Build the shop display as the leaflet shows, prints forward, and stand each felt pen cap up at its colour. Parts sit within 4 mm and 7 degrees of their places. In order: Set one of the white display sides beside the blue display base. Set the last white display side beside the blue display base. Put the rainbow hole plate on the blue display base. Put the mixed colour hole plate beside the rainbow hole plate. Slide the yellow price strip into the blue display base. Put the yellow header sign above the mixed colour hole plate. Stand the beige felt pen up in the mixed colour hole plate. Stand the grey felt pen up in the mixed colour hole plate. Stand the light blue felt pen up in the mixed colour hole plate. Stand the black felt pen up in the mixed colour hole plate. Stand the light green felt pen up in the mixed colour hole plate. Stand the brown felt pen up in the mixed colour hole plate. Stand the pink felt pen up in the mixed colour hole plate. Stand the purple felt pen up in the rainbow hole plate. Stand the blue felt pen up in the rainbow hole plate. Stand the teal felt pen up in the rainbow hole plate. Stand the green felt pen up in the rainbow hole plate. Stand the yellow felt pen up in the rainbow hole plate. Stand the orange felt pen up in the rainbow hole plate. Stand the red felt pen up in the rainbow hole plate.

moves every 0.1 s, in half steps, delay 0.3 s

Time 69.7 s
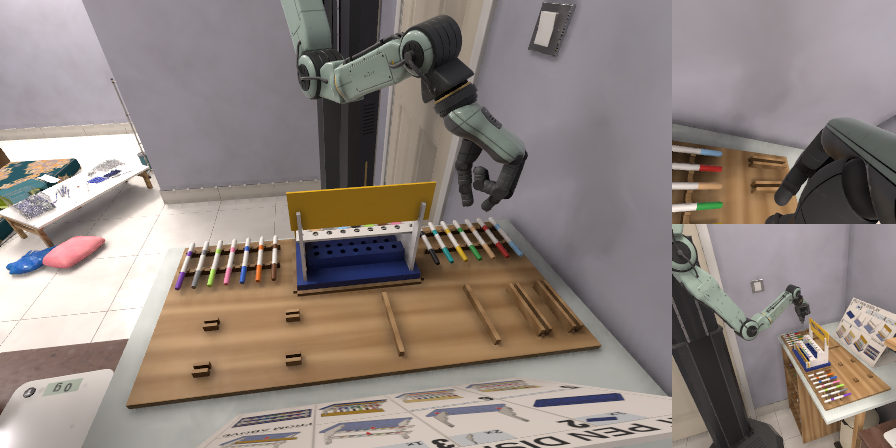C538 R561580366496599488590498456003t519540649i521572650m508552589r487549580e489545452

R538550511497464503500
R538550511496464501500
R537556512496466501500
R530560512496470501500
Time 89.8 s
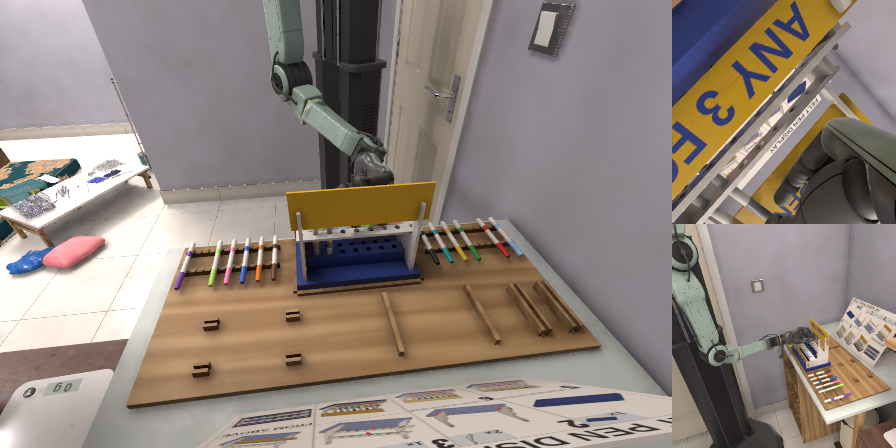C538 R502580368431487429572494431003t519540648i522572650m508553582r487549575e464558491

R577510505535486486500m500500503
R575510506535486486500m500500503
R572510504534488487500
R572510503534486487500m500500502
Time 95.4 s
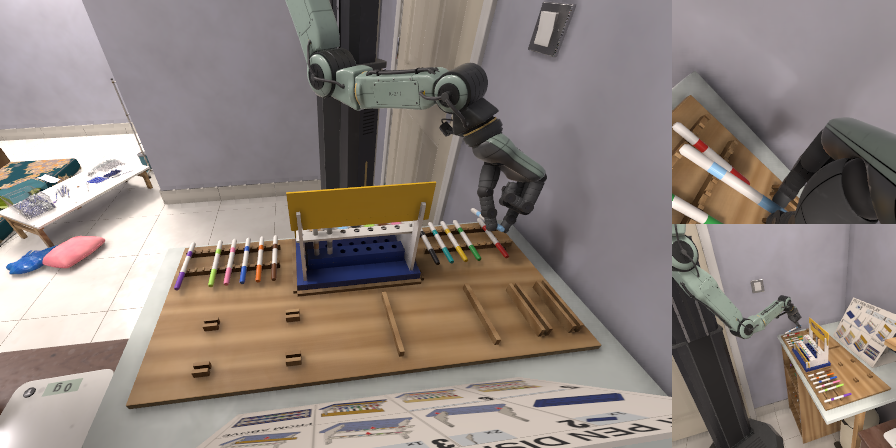C538 R572592370485586450599509486000t519543649i522567651m508553578r487550570e492548461

R439468502467518515500
R439468502469516514500
R437468503469516514500
R435468504467518515500
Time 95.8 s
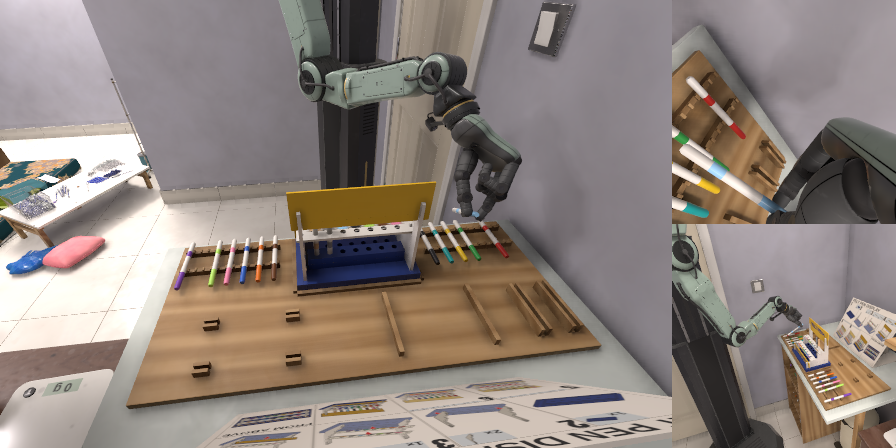C538 R556583370469568434594513469000t519543649i522567651m508553578r487550570e485553471

R435468504467518515500
R434468502467516515500
R434468500467514515500
R435470497467516515500
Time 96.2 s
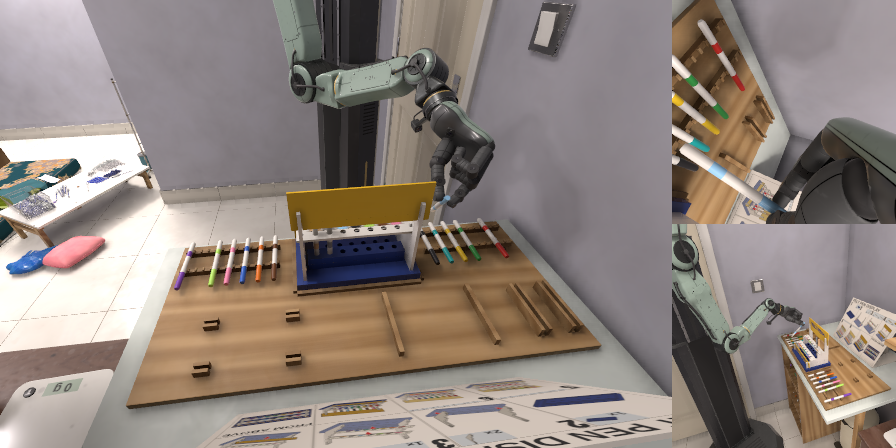C538 R543576370456550426589513456000t519543649i522567651m508553578r487550570e478556479

R435472493467516515500
R436476488466514513500
R435478486466514513500
R435478486466512513500
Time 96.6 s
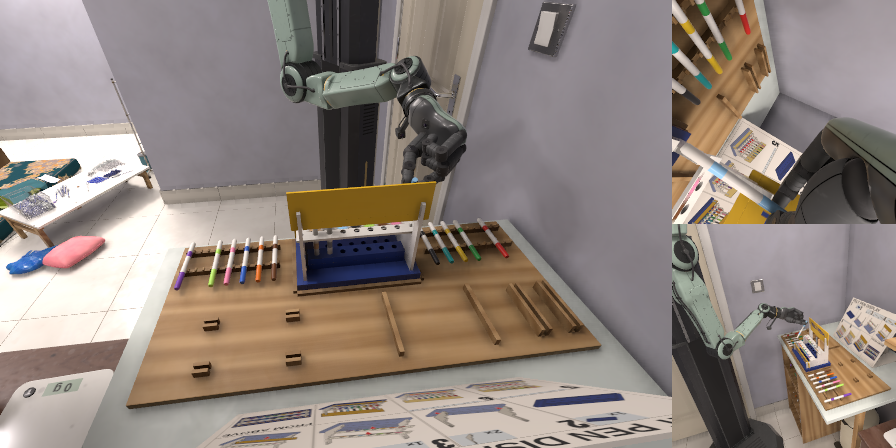C538 R528568369444527422582509444000t519543649i522567651m508553578r487550570e471557486

R430480486465512514500
R431484488466512513500t502507498r499501500
R437490492468510512500
R449500496474508510500
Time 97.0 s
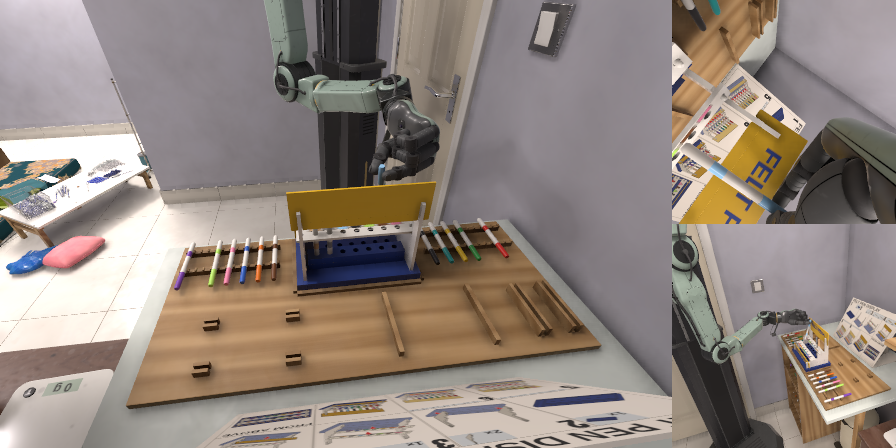C538 R513561366435502424576500435000t519543649i522567651m508553578r487550570e466558490

R469518497483506506500
R485526499491502504500
R496516500
R500506500
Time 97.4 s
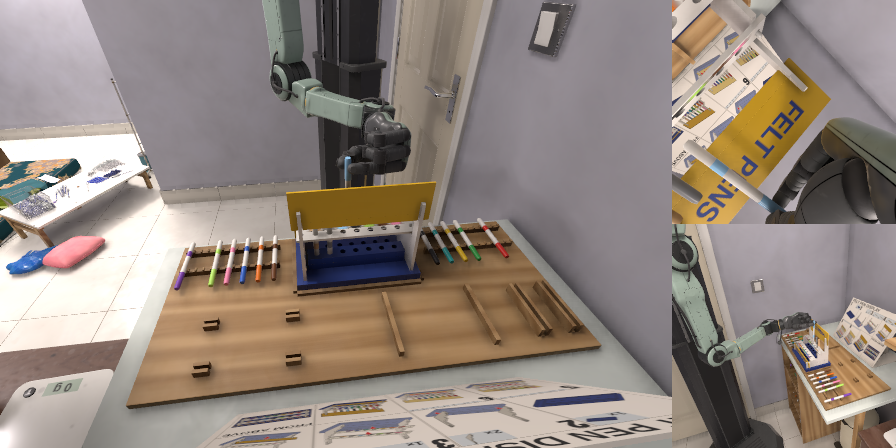C538 R502561365431485430572492431000t520543649i522567651m508553578r486551570e464558492

hold
hold
R500506500500502500500
R502514499
R502516499
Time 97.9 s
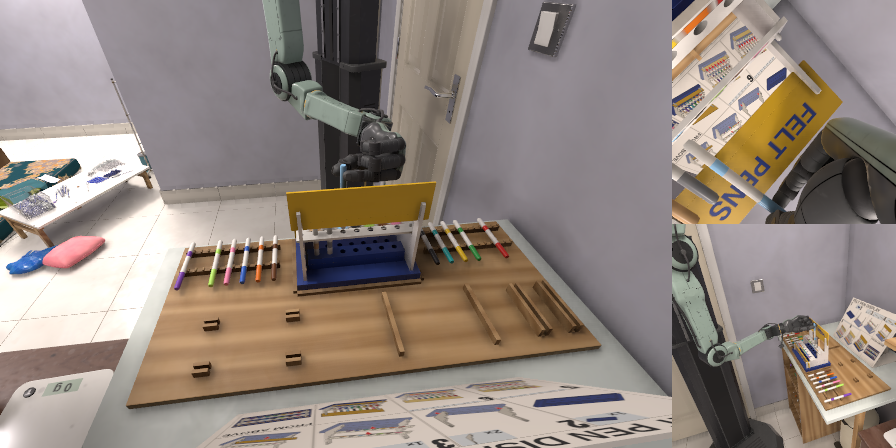C538 R501563365431483430572492431000t520543649i522567651m508553578r486551570e464558492

R500512500
R500510500
R500508500
R500504500
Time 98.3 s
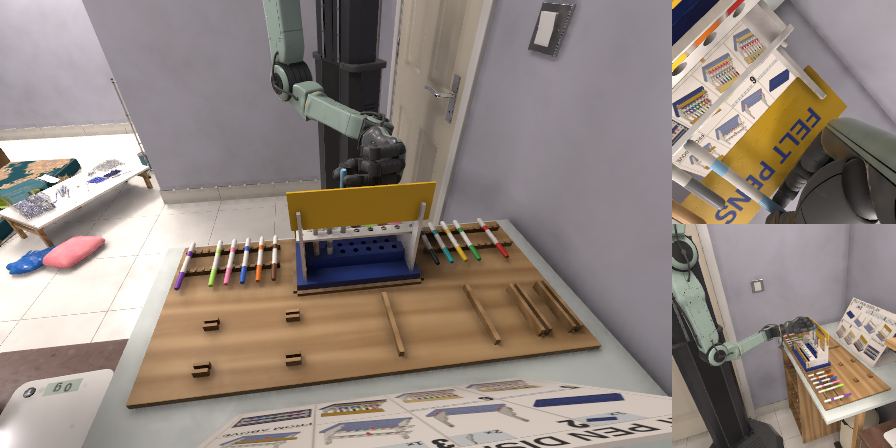C538 R501565365430483430572492431000t520543649i522567651m508553578r486551570e464558491

hold
hold
R500526500
R500552500
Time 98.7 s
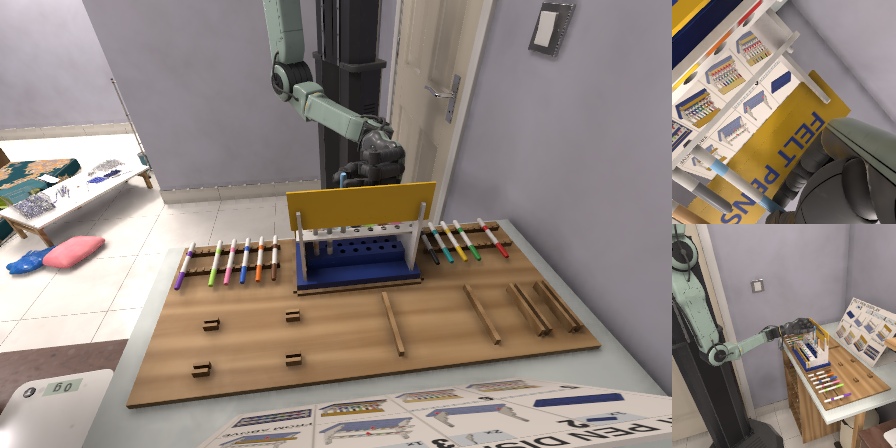C538 R501567365430483430572492431000t520543649i522567651m508553578r486551570e465558491

R500556500
R500548500t501505499i501495498
R499536503t500502500i500498500
R499522503t500499500i500501500
